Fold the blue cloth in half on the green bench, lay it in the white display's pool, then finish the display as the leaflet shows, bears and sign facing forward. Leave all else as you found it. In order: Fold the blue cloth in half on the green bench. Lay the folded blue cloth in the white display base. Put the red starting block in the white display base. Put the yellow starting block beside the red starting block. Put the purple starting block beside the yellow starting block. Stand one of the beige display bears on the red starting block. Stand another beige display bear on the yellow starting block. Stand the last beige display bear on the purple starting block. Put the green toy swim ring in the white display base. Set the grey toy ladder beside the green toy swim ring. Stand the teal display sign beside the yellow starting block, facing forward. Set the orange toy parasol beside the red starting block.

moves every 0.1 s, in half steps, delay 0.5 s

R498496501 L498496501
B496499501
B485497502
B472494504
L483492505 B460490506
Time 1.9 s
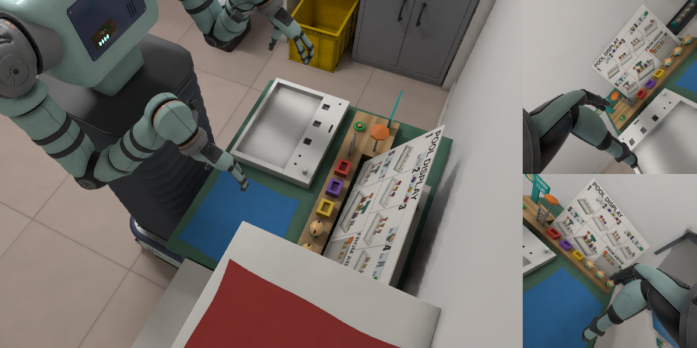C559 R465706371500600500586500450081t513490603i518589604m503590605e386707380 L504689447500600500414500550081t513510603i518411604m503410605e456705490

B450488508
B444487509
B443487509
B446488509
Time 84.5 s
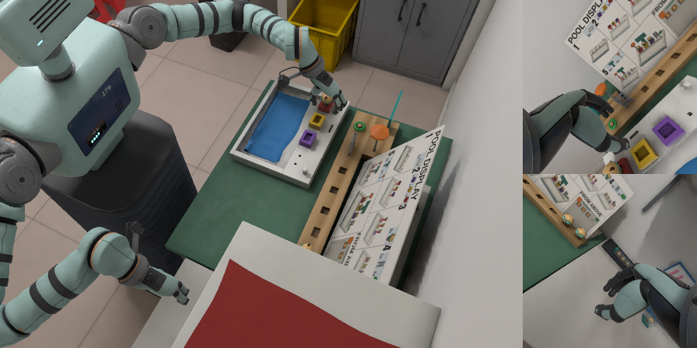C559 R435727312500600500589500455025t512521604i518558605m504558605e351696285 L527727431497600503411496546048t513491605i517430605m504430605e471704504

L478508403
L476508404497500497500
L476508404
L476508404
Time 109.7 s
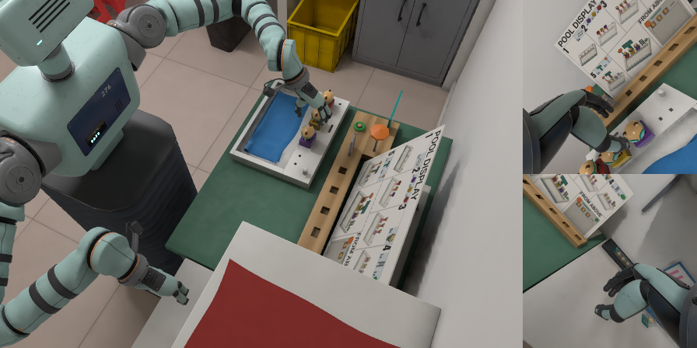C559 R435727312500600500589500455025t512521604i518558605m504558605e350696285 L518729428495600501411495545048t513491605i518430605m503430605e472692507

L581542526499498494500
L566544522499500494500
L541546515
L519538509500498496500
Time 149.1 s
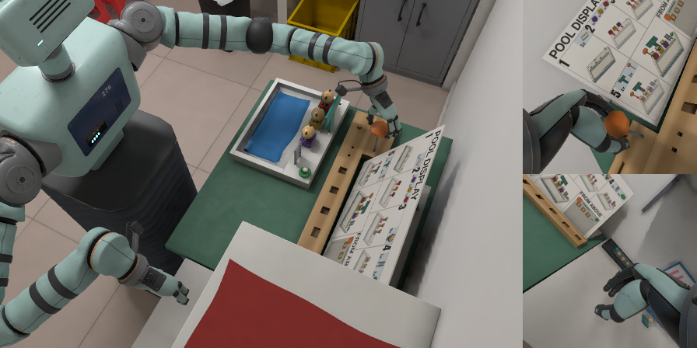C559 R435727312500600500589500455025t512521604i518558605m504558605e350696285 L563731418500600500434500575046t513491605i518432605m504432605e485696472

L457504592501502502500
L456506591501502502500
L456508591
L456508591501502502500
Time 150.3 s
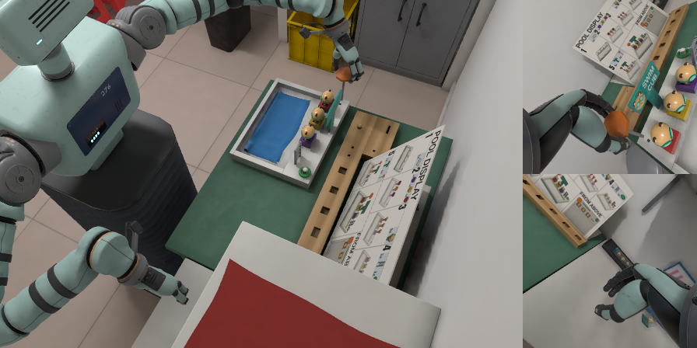C559 R435727312500600500589500455025t512521604i518558605m504558605e350696285 L543724460501600500435501576046t513491605i518433605m503432605e467691514

hold
hold
hold
hold
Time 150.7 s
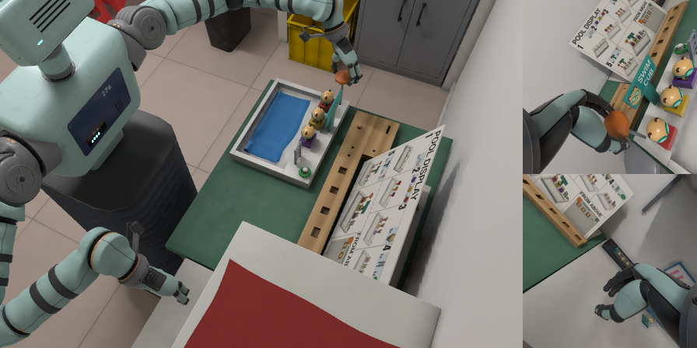C559 R435727312500600500589500455025t512521604i518558605m504558605e350696285 L543727460500600500435500576046t513491605i518433605m503432605e466693515

L499500498500502500500
L500504496503504501500
L499506498
L497506499
L497506499
L498506501
hold
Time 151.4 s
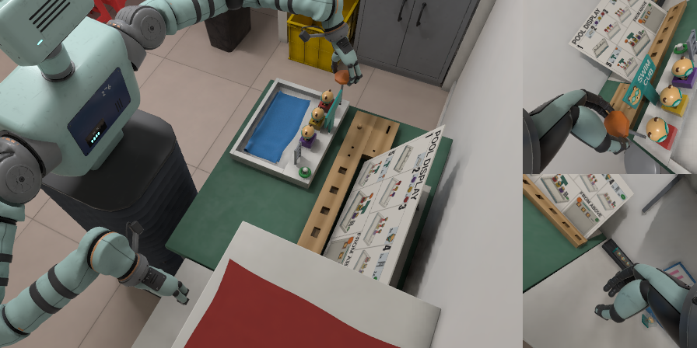C559 R435727312500600500589500455025t512521604i518558605m504558605e350696285 L543727460500600500436500577046t513491605i518433605m503432605e466693515

hold
hold
hold
hold
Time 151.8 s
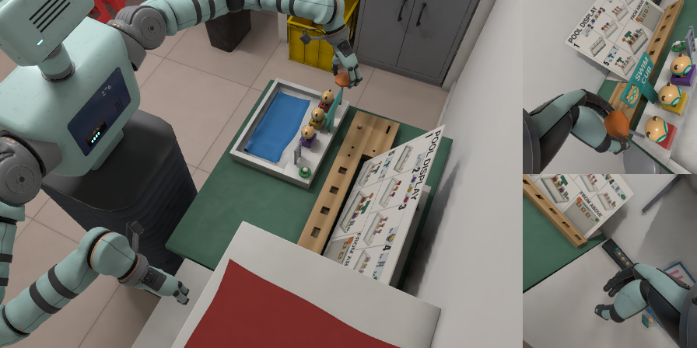C559 R435727312500600500589500455025t512521604i518558605m504558605e350696285 L543729460500600501437499577046t513491605i518433605m503432605e467694514

L497504499
L497512499
L498514501
L498510501
L498504501
hold
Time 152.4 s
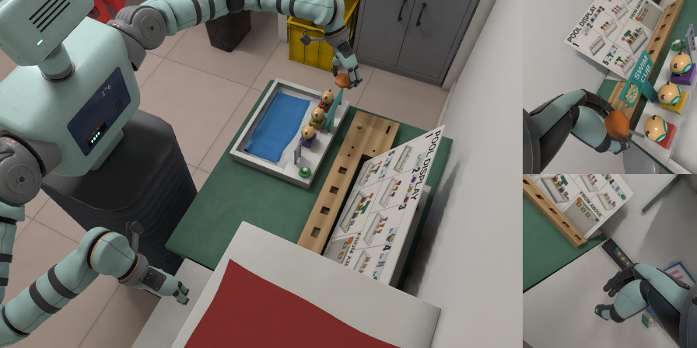C559 R435727312500600500589500455025t512521604i518558605m504558605e350696285 L543730460500600501437499577046t513491605i518433605m503432605e467694514

hold
hold
hold
Lt500494500i499504500m500502500
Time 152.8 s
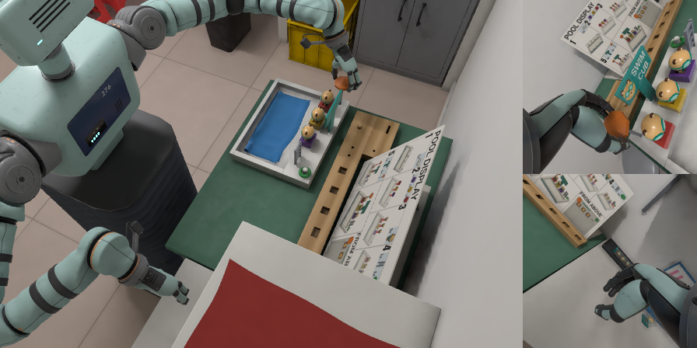C559 R435727312500600500589500455025t512521604i518558605m504558605e350696285 L543733460500600501437499577046t513491605i518433605m503432605e466696513

Lt500499500i500501500m500501500
Lt500501500i500499500m500499500
Lt500502500i500498500m500498500
Lt500502500i500497500m500497500
Lt500503500i500497500m500497500
Lt500507500i500491500m500491500
Lt500506500
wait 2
L498486501
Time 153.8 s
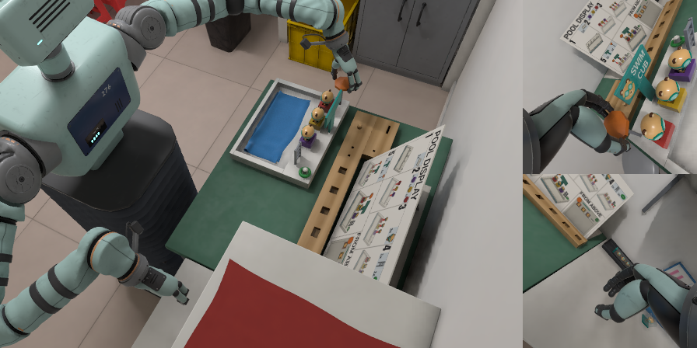C559 R435727312500600500589500455025t512521604i518558605m504558605e350696285 L543733460500600501437499577051t513494605i518430605m503430605e466696513

L498464501
L494438502
L492414506
L478418520500496500500
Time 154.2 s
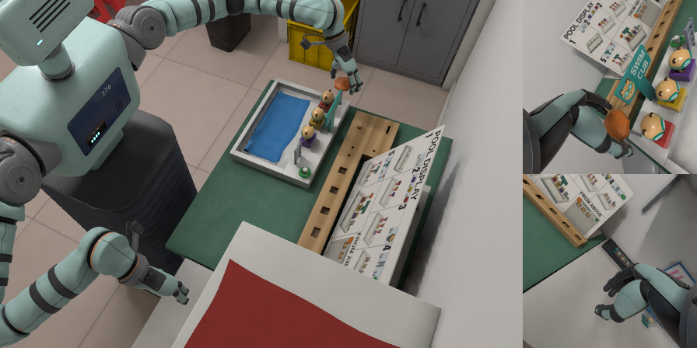C559 R435727312500600500589500455025t512521604i518558605m504558605e350696285 L543733460500600501437499577065t513500605i518422605m503422605e466696513

L459444546498492501500
L441468566498490501500
L433484577498490501500
L430492576498492501500e422468557
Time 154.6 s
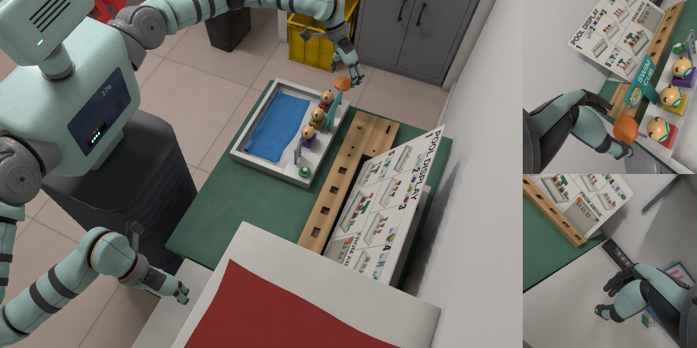C559 R435727312500600500589500455025t512521604i518558605m504558605e350696285 L543724460500600501436499577066t513500605i518422605m503422605e467692514

L431496573499492503500e423508548
L441504565501490502500
L456520549501492502500
L474526531501496502500
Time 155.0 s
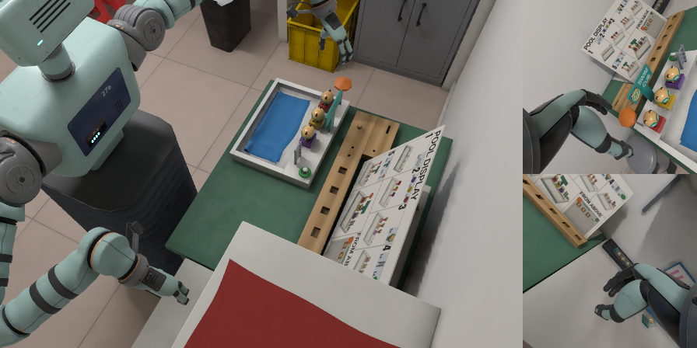C559 R435727312500600500589500455025t512521604i518558605m504558605e350696285 L533713471500600501432500573066t513500605i518422605m503421605e458681524

L488520514
L494512502
hold
hold
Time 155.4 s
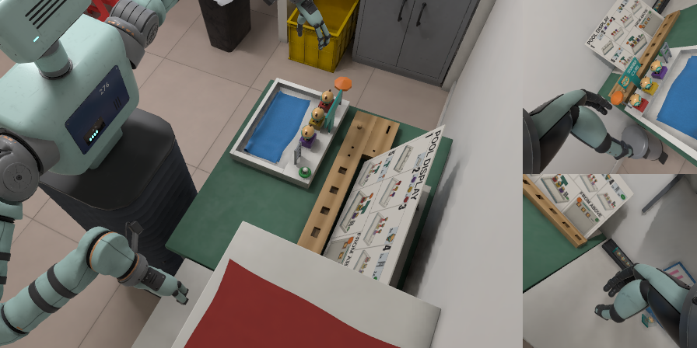C559 R435727312500600500589500455025t512521604i518558605m504558605e350696285 L521713484501600500427501569066t513500605i518421605m503421605e441680535

L498496501
hold
hold
hold
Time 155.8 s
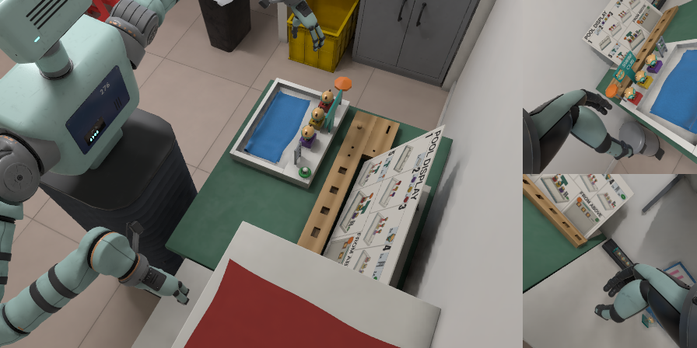C559 R436727312500600500589500455025t512521604i518558605m504558605e350696285 L518718488500600500426500568066t513500605i518421605m503421605e437685536

hold
hold
hold
hold
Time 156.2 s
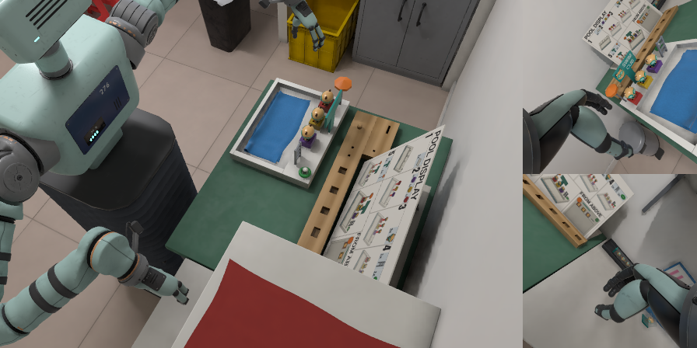C559 R435727312500600500589500455025t512521604i518558605m504558605e350696285 L518718488500600500426500568066t513500605i518421605m503421605e437685536

hold
hold
hold
hold
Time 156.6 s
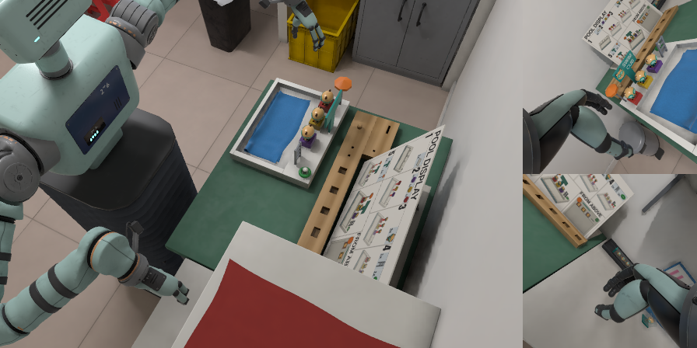C559 R435727312500600500589500455025t512521604i518558605m504558605e350696285 L518718488500600500426500568066t513500605i518421605m503421605e437685536

done
